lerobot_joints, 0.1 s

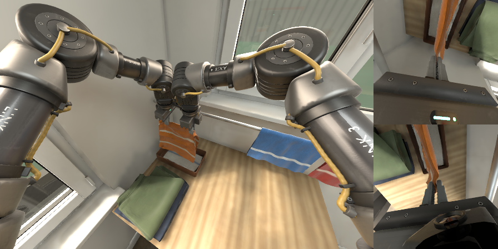R joints 117 -9 -119 75 -69 23 108, 586 1 342, 18 -8 -98, 89 -41 20, 8. L joints 122 3 -136 82 -52 22 55, 646 133 342, 25 8 -97, -89 41 -20, 2. Torso joints 797. Base. Head 3 39. Camera 135 4 744, 78 4 -63, 5 -100 0
{"right_j1.pos": 117.0, "right_j2.pos": -9.2, "right_j3.pos": -118.8, "right_j4.pos": 74.8, "right_j5.pos": -68.5, "right_j6.pos": 23.1, "right_j7.pos": 107.6, "right_grip.pos": 7, "left_j1.pos": 122.2, "left_j2.pos": 3.1, "left_j3.pos": -136.1, "left_j4.pos": 82.3, "left_j5.pos": -51.7, "left_j6.pos": 22.3, "left_j7.pos": 54.7, "left_grip.pos": 2, "t1.pos": 797.0, "forward.pos": 0.0, "left.pos": 0.0, "turn_left.pos": 0.0, "pan.pos": 2.9, "tilt.pos": 39.0}

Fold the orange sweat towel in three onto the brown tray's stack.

{"right_j1.pos": 115.6, "right_j2.pos": -9.2, "right_j3.pos": -119.3, "right_j4.pos": 75.1, "right_j5.pos": -67.7, "right_j6.pos": 21.3, "right_j7.pos": 108.3, "right_grip.pos": 4, "left_j1.pos": 121.0, "left_j2.pos": 2.9, "left_j3.pos": -136.9, "left_j4.pos": 82.1, "left_j5.pos": -50.1, "left_j6.pos": 21.0, "left_j7.pos": 55.3, "left_grip.pos": 3, "t1.pos": 796.7, "forward.pos": 0.0, "left.pos": 0.0, "turn_left.pos": 0.0, "pan.pos": 2.9, "tilt.pos": 39.0}
